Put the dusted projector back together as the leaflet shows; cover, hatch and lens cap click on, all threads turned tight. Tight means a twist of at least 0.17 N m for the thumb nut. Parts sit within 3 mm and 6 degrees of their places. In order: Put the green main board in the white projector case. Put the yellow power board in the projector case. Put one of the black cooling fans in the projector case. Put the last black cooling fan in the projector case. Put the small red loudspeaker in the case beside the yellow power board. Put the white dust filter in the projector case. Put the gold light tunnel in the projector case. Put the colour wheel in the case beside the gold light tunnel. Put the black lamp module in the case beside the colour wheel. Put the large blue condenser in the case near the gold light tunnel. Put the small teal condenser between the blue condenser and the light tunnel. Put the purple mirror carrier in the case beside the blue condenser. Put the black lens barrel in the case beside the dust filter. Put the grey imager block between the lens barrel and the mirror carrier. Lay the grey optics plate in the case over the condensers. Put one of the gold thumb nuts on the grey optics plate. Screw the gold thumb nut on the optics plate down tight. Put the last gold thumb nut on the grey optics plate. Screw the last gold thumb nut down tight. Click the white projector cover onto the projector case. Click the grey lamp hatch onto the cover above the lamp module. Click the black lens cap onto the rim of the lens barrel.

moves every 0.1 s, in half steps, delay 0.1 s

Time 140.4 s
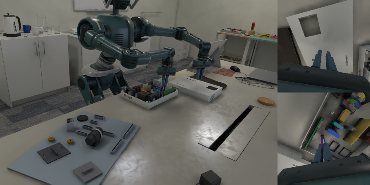C523 R551624577500600499400500494006e494570528 L611616603501600500408501460016e583554674

R500510500
R500512500
R500512500
R500514500
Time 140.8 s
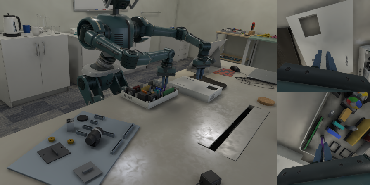C523 R551626577500600498400500495006e494571528 L611616603501600500408501460016e583554674

R500512500
R500510500
hold
hold
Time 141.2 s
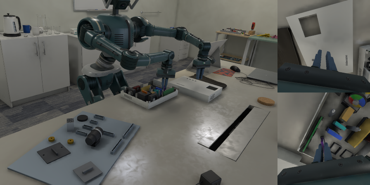C523 R551629577500600498400500495006e494572528 L611616603501600500408501460016e583554673

hold
hold
R501502498500500500510
R501502498500500500509
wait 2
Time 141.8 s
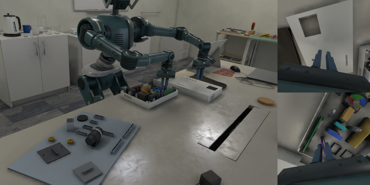C523 R551629577500600498400500495015e494572528 L611616603501600500408501460016e583554674

R500486500
R500454500
R502438481
R506454436500504500500
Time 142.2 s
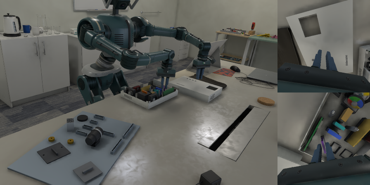C523 R551625577500600498400500495015e494570528 L611616603501600500408501460016e583554674

R508480393500508500540
R506494375500510500540
R499498376500508500540
R492500377500508500534
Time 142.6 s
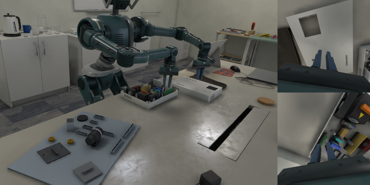C523 R552619559500600498400500499024e489566519 L611616603501600500408501460016e583554673

R484500378501508498500
R477500379501508498500
R470500380500508500500
R466502380500508500500
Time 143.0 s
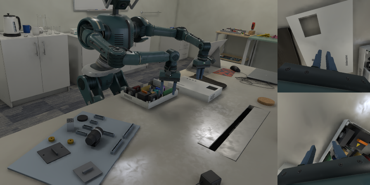C523 R550619533501600499400501505058e478565509 L611616603501600500408501460016e583554674

R460500382500508500500
R452500385500508500500
R446500389500508500500
R443502391500508500500
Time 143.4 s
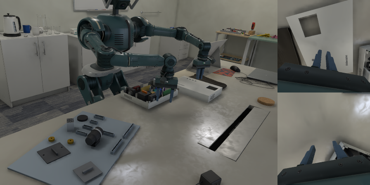C523 R542619508501600499401501511058e466563502 L611616603501600500408501460016e583554674

R437502393499508502500
R431502397499508502500
R424500403498508499500
R421500405498508499500
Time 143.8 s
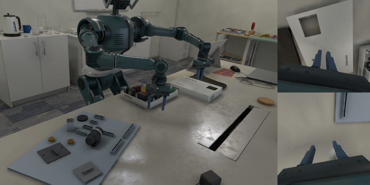C523 R529619486500600500401500516058e454562497 L611616603501600500408501460016e583554674

R415500407500508500500
R413502413500508500500
R406500418500508500500
R403500424500508500500
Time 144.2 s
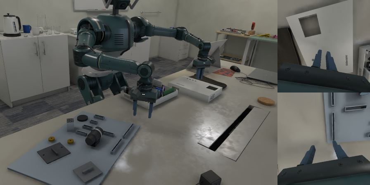C523 R511619466500600499402500522058e441561495 L611616603501600500408501460016e583554674

R401500429500508500500
R397500432500508500500
R395500437500506500500
R390500442500508500500
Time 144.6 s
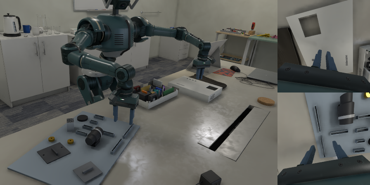C523 R491619451500600500404501527058e428560494 L611616603501600500408501460016e583554674

R397500452500508500500
R410500460
R435500474499504502500
R467500487
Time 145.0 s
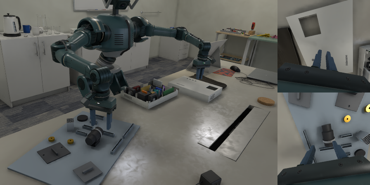C523 R469619440501600500405501532058e418559496 L611616603501600500408501460016e583554674

hold
R500500500500500500500
hold
R500504500
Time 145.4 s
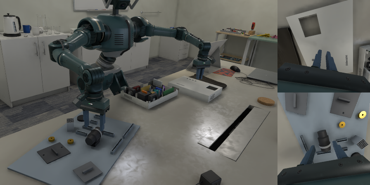C523 R465619438500600500406500533058e416559496 L611616603501600500408501460016e583554674

R498516499498500499500
R497528501
R498536499
R500542500498502499500
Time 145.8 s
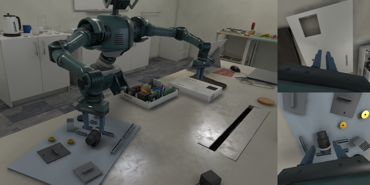C523 R465623438501600499406501533058e415559496 L611616603501600500408501460016e583554673

R503546499
R500540500
R500520500
R500506500
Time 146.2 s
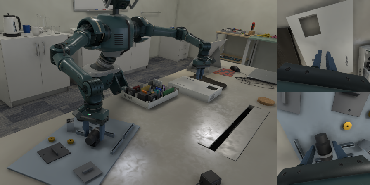C523 R465631438501600498406501534058e417562496 L611616603501600500408501460016e583554674

hold
R500500500500500500496
hold
R500500500500500500496
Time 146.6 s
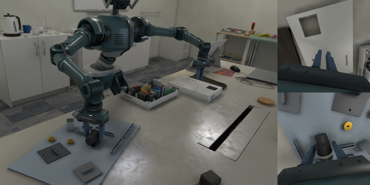C523 R465632438501600498406502534054e417563496 L611616603501600500408501460016e583554674

R500500500500500500496
R500500500500500500496
R500500500500500500496
R500500500500500500496
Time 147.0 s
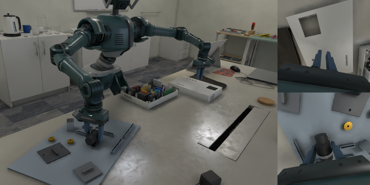C523 R465632438501600498406502534047e417563496 L611616603501600500408501460016e583554674

hold
R500500500500500500496
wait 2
R500464500
R507434503500498500500
R545442521500490500500
R588474543500482500500e533492491
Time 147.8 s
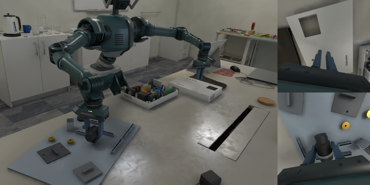C523 R465625438501600498406502533047e415561496 L611616603501600500408501460016e583554673

R612490557502478501500e548500492
R611492561502478501500e554502492
R606490565501478498500e554502492
R602488570501478498500
